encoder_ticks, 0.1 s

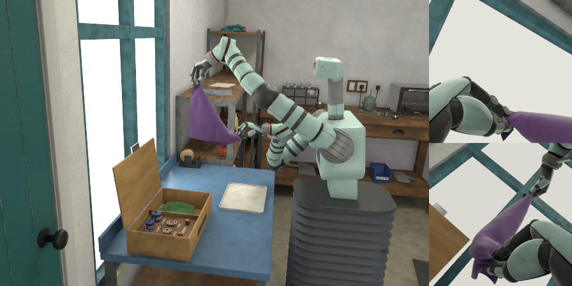R joints 47 9 -42 136 7 -109 77, 448 13 323, 77 21 -60, 60 9 79, 0, tips 13 34 105, 18 42 105, 5 36 104. L joints 125 30 -59 45 102 -98 37, 634 33 551, 30 18 -94, -85 50 -18, 0, tips 11 -36 105, 19 -40 105, 2 -38 105. Torso joints 241. Base. Camera 290 1589 758, 16 -95 -28, -98 -17 3
2584,2150,1569,3601,2131,809,2921,0,13,34,105,18,42,105,5,36,104,3474,2395,1381,2555,3207,938,2472,0,11,-36,105,19,-40,105,2,-38,105,241,0,0,2048

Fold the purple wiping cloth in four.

2588,2133,1563,3591,2130,793,2922,0,15,56,95,16,27,99,4,32,102,3469,2397,1386,2556,3209,945,2459,0,15,-59,95,15,-25,98,4,-30,101,242,0,0,2048
